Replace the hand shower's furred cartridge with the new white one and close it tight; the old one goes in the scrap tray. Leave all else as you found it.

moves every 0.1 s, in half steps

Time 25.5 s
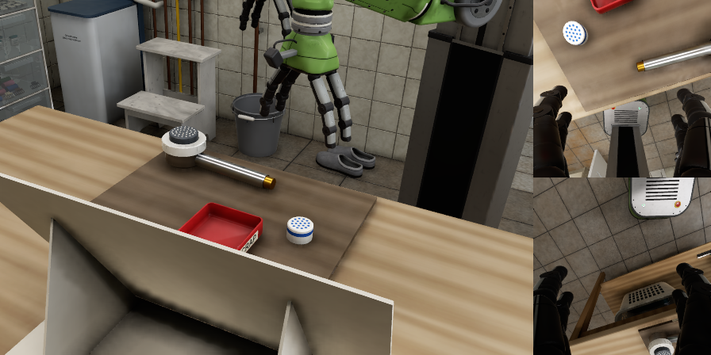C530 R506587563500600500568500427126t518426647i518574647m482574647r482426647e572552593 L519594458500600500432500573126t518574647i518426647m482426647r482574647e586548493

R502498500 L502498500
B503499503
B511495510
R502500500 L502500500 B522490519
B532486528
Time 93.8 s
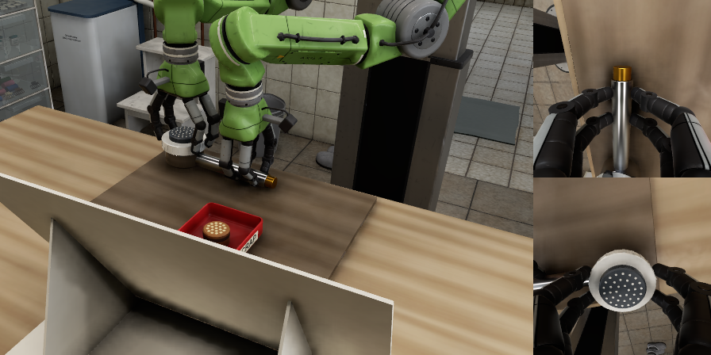C530 R466616483500600500419500559071t518457647i518544647m482544647r482457647e513557545 L498623465508599514451516414018t519516647i518482647m482482647r482517646e564561487

R502498502500596500500t500506499i500485498m500484498r500514498
R502498500502620500500t500518498i500469494m500467494r500530494
R502498500500624500500t500528495i500457488m500457488r500543487
R502498500500624502500i500459488m500459488
R502498500500626502500
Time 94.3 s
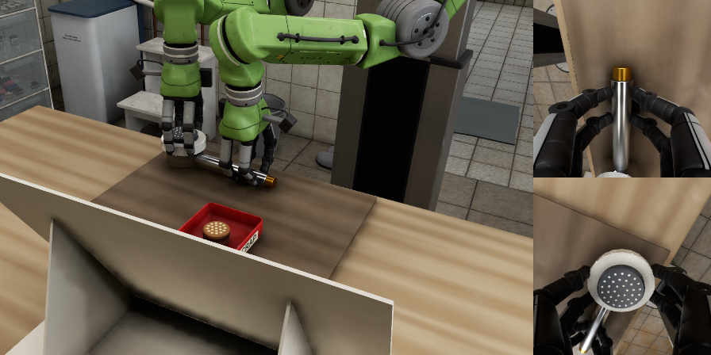C530 R466616483500600500516500599068t518457646i518541646m482540646r482458646e513561545 L498623465508599514452516414018t519516647i518482647m482482647r482517646e564561487

R502498500500626500500
R502498502500624500500
R502498502500624500500
R502498502500624500500
R502498502500624498500
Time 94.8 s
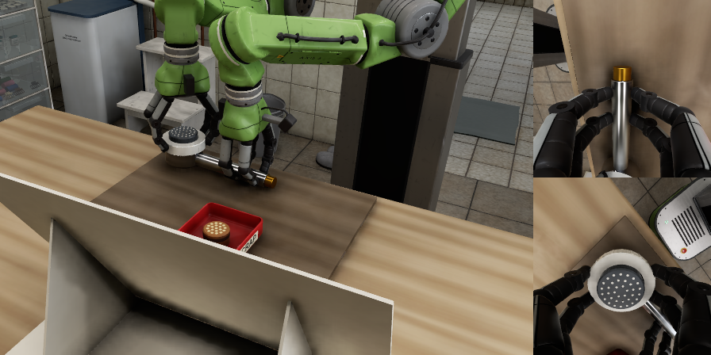C530 R466616483500600499596501528068t518457646i518541646m482540646r482458646e513564545 L497623465508599514451516414018t519516647i518482647m482482647r482516646e564561487

R502498502502624498500
R502498502502624500500
R502498500500624500500
R502498502500626500500
R504498502500624498500
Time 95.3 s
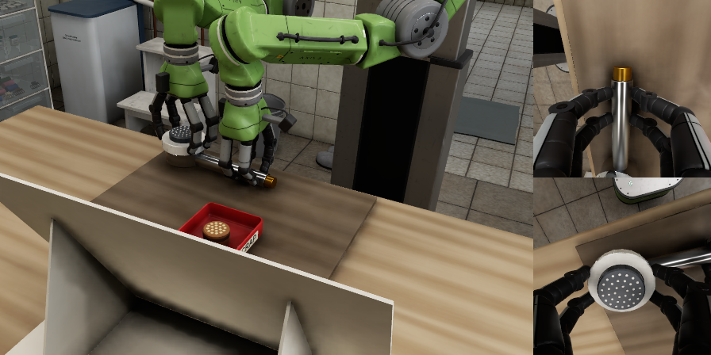C530 R466617483499600500567500426068t518457646i518541646m482540646r482458646e513567544 L498623465508599514451516414018t519516647i518482647m482482647r482516646e564561487

R504498502500624498500
R502498500500624500500
R504498500500624500500
R504496500498624500500
R504498502498624498500
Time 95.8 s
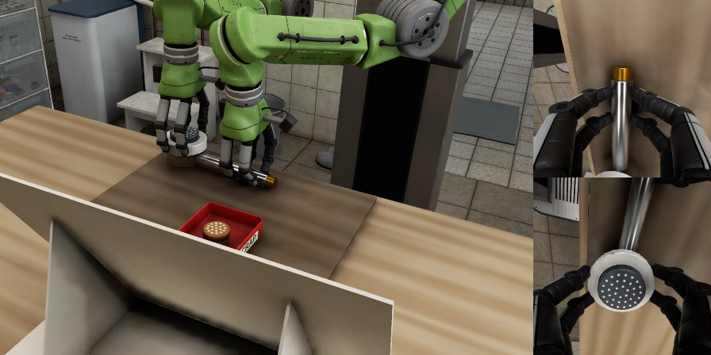C530 R466617483499600500463499407068t518457646i518541646m482540646r482458646e513569544 L498623465508599514451516414018t519516647i518482647m482482647r482516646e564561487

R504498500500624498500
R504498500500624500500 L502498502
R504498500500616500500
R504496500500574500500
R504496500500528500500
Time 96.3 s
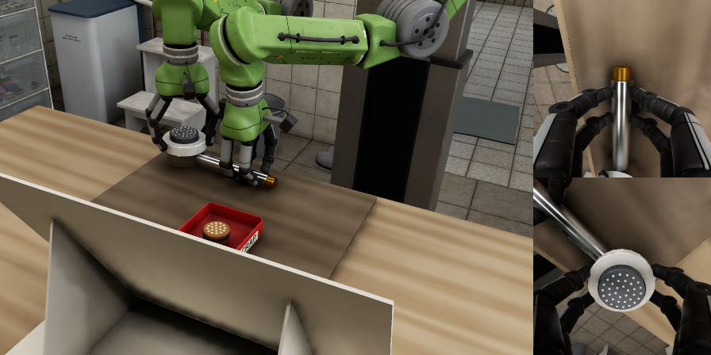C530 R466617483500600500404500471068t518457646i518541646m482540646r482458646e512570543 L498623465508599514451516414018t519516647i518482647m482482647r482516646e564561487

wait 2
Rt500520497i500469493m500470493r500532493
Rt500507499i500489499m500489499r500511499
Rt500499500i500501500m500501500r500499500
Rt500499500i500501500m500501500r500499500
Rt500498500i500501500m500501500r500498500
R502498500500490500500t500498500i500501500m500501500r500498500
R502498502500450500500t500495500i500505500m500506500r500494500
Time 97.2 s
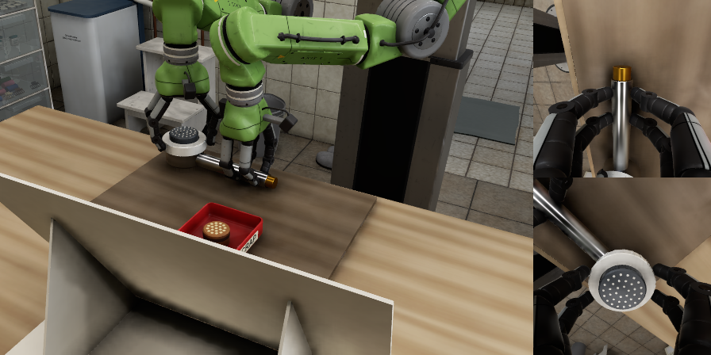C530 R466616483500600500406500465075t519454646i518545647m482544646r482455647e512570543 L498623465508599514452516414018t519516647i518482647m482482647r482517646e564561487

R502498502500406500500i500507500m500507500
R504498502500382500500i500505500
R504500500500376500500i500502500m500502500
R502500500500376500500
R500498502500376500500
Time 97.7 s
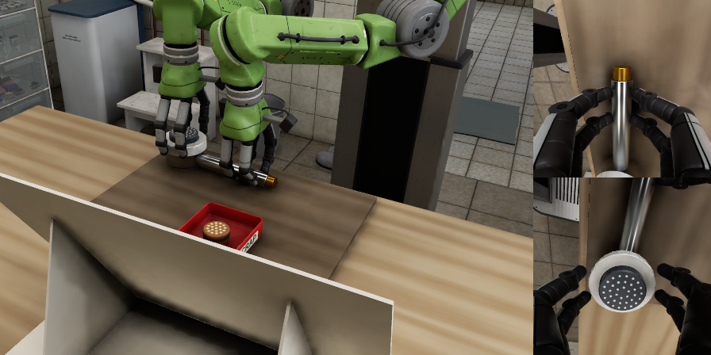C530 R466616483500600500485500401084t519450646i518550647m482550647r482450647e513569543 L498623465508599514452516414018t519516647i518482647m482482647r482517646e564561487

R502498502500376500500
R502498500500376500500
R504498500500376500500
R502498502500376502500e502484502 Le498500500
R502498502500376502500
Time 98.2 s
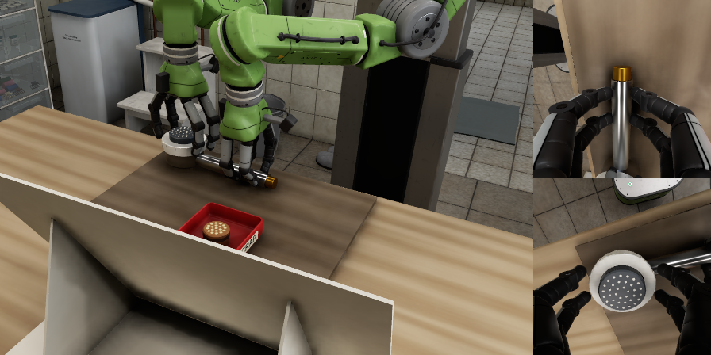C530 R466616483500600500582500443084t519450646i518550647m482550647r482450647e513567544 L498623465508599514452516414018t519516647i518482647m482482647r482517646e564561487

R502498502500376500500
R502498500500376500500
R502500502500376500500
R502498500500376500500
R502498502500378500500
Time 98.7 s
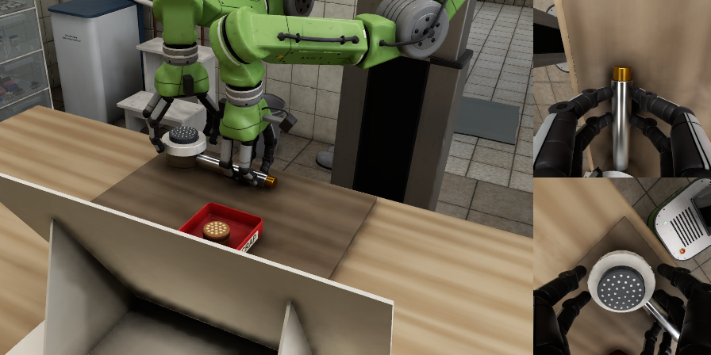C530 R466616483500600500587500549084t519450646i518550647m482550647r482450647e513563544 L498623465508599514452516414018t519516647i518482647m482482647r482517646e564561487

R502498502498378500500
R504498502498384500500
R504498500500424502500
R502498500500472502500
hold
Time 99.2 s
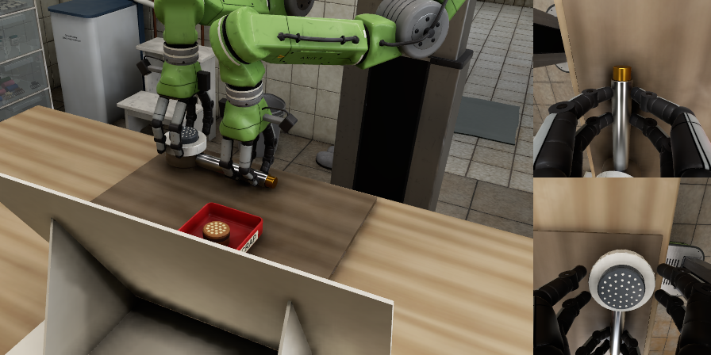C530 R466616483500600500539500592084t519450646i518550647m482550647r482450647e513561544 L498623465508599514452516414018t519516647i518482647m482482647r482517646e564561487

hold
Rt500504500i500497500m500497500r500503500
R502500502500502500500t500510500i500492500m500491500r500508500
Rt500512500i500488500m500488500r500512500
R502498502500508500500t500501500i500496500m500496500r500504500
R502498502500550500500t500509500i500485499m500485499r500515499
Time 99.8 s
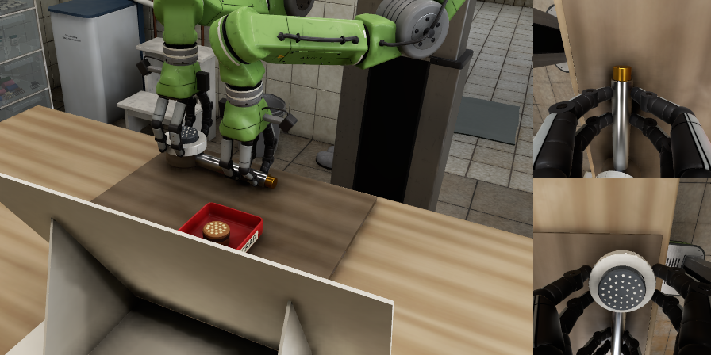C530 R466617483500600500541500591071t519457647i518544647m482544647r482456647e513562544 L498623465508599514452516414018t519516647i518482647m482482647r482516646e564561487

R502498502500596500500t500520497i500469494m500469494r500531494 Lt499479490i501527487m501529485r501474487
R502498502500620500500t500528494i500461490m500461490r500540489
R502498500500624500500m500462490
R502498500500624500500r500538490
R502498500500624500500t499524495i500464491m500463491r500536491
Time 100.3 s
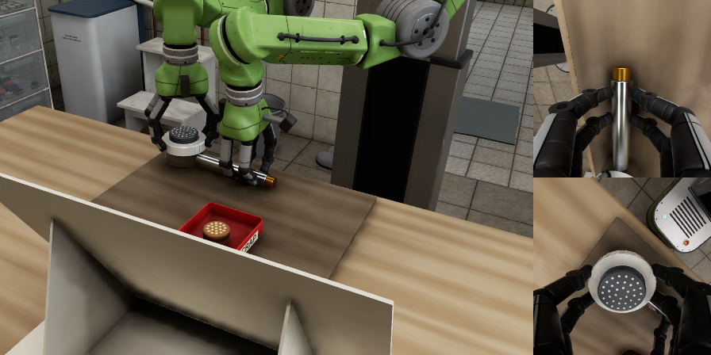C530 R466617483500600500599500515066t519459646i518541647m482542646r482459646e513564544 L498623465508599514451516414018t518516647i518482647m482482647r482516646e564561487

R504498500500624500500t499523495i500465491m500465491r500535491
R504498500500626500500t499522496i500466492m500466492r500534492
R502498502500626500500i500467492r500533492
R502496502500624500500t499521496m500467492
R502496500500624500500
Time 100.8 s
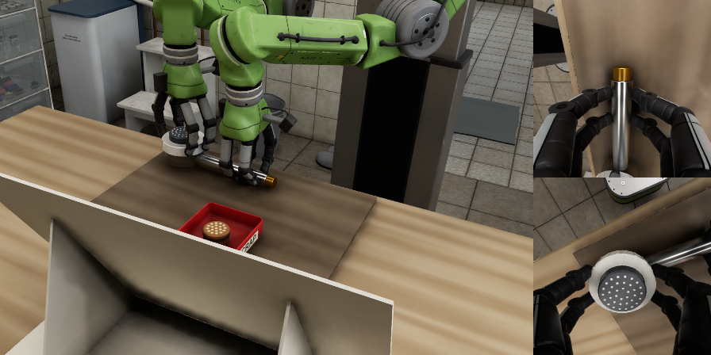C530 R466617483500600499557499418067t519459646i518541647m482542646r482459646e513567544 L498623465508599514452516414018t518516647i518482647m482482647r482516646e564561487

R502498500500618500500
R502498500500592500500
R502496502500566500500 Li501528487m501529485r501473486
R504496502502550500500
R504498502502546500500
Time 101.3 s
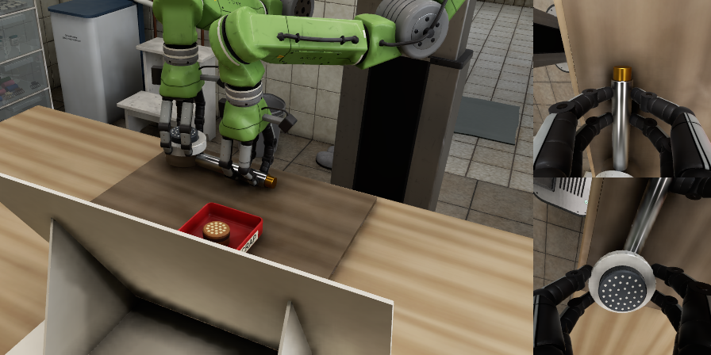C530 R466617483500600500483500401067t519459646i518541647m482542646r482459646e513569544 L498623465508599514451516414018t518516647i518482647m482482647r482516646e564561487

R502498500500544500500
R502496500500544500500
R502496500500544500500
R502498500500546500500
R502498500500546500500
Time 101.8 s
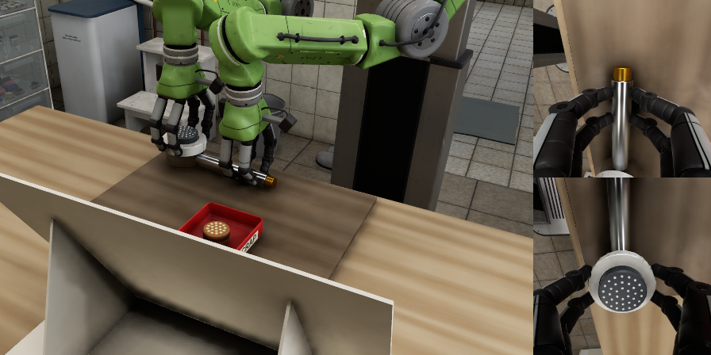C530 R466617483500600500446500416067t519459646i518541647m482542646r482458646e513569544 L498623465508599514451516414018t518516647i518482647m482482647r482516646e564561487

R502496500500548500500
R502496500500548500500
R502496500500546500500
R502498500500492500500t500523496r501535492 L502498502500500500500t500477489m500530485r500472486
R502498500
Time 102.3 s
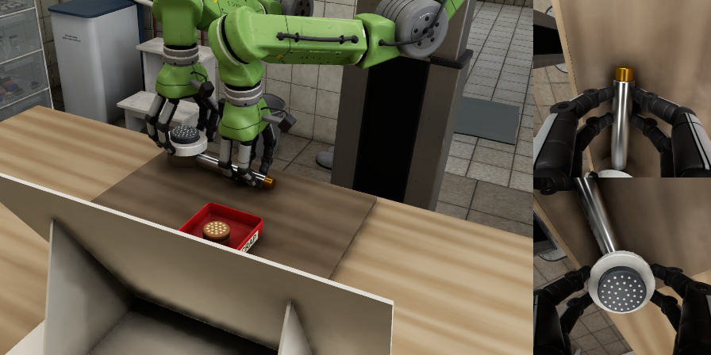C530 R466617483500600500427500432067t519458646i518541647m482541646r482458646e513570543 L497623465508599514451516414018t518517647i518483646m482483647r482517646e564561487

hold
hold
hold
R504498502500496500500t499516498i500476496m500476496r500525496 Lt500484493i500521491m500522490r500479491
Rt500505500i500493500m500493500r500507500 Lt500495498i500506498m500507498r500494498
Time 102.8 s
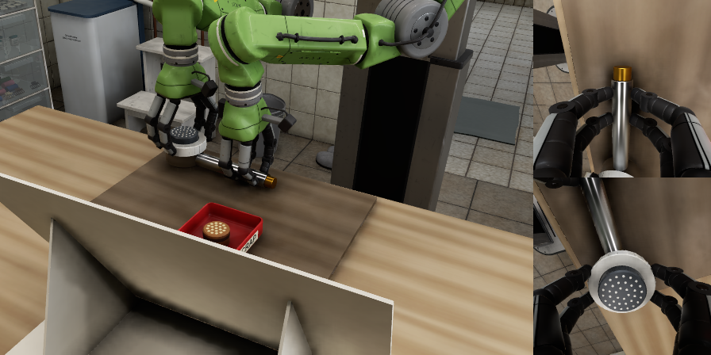C530 R466617483500600499430500429067t519458646i518541647m482541646r482458646e513570544 L498623465508599514451516414018t518516647i518482647m482483647r482517646e564561487

Rt500499500i500501500m500501500r500499500 Lt500501500i500499500m500499500r500501500
Rt500499500i500501500m500501500r500499500 Lt500502500i500499500m500499500
R504498502t500498500i500501500m500501500r500498500 Lt500502500i500499500m500499500r500502500
R504494502t500498500i500501500m500501500r500498500 L502494500t500502500i500499500m500499500r500502500
R504478502t500494500i500505500m500505500r500494500 L502474496t500506500i500495500m500495500r500506500
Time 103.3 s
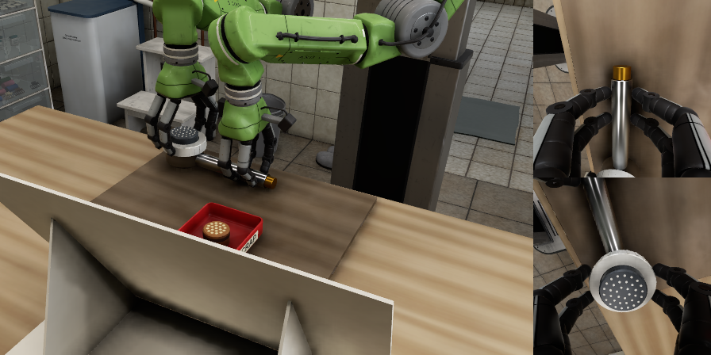C530 R466617483500600500431500428073t520456647i518545647m482545646r482455647e513570544 L497623465508599513451516414024t518519647i518479647m482479647r482519646e564561487

R502458502t499489500i500512500m500512500r500489500 L502450494t500511500i500490499m500490499r500511500
R494438504500500500500t499485500i500518499m500517500r500485500 L500426490t500515500i500485499m500485499r500516500
R484428511t499486500m500515500r500486500 L503414488498500500500t500517500i500483500m500483500r500518500
R467434519m500508500e481462489 L521420483496500502500t500518500i500482500m500482500r500519500e492492494
R453448528i500502500 L543434478494500504500t500518500i500481500m500481500r500519500
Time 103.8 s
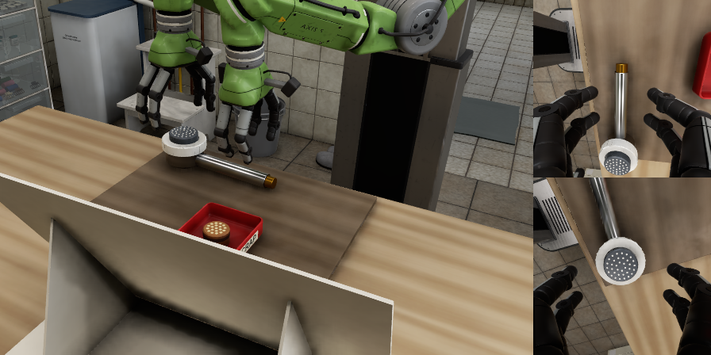C530 R463602485500600499431499428109t519438647i518563646m482563647r482438647e510565542 L498605462507599512451513414064t518540647i518460647m482460647r482540647e563559486

R445458534e478452495 L561446473492500504500e520508499
R443462535 L573452471488500505500
R443460535 L581454470488500505500
R449466530502500502500 L575460475488500505500
R461474524 L557470477490500504500
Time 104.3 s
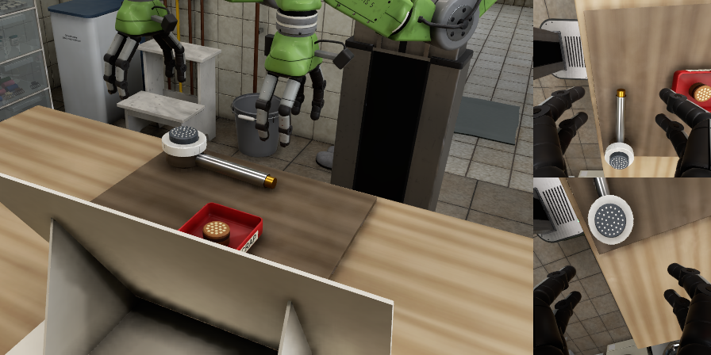C530 R448593494501600500431500428110t519437647i518563646m482563647r482437647e504555540 L515593454501600502451502413089t518553647i518447647m482447647r482553647e578557489

R477486513 L533484486
hold
hold
hold
hold
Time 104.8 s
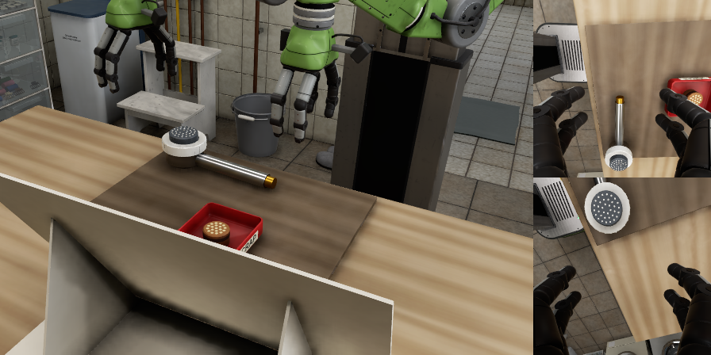C530 R444591495500600500431500428110t519437647i518563646m482563647r482437647e502554540 L519591452500600500451500413090t518553647i518447647m482447647r482553647e581556490

L504498502
R504496502
hold
L502498500
hold
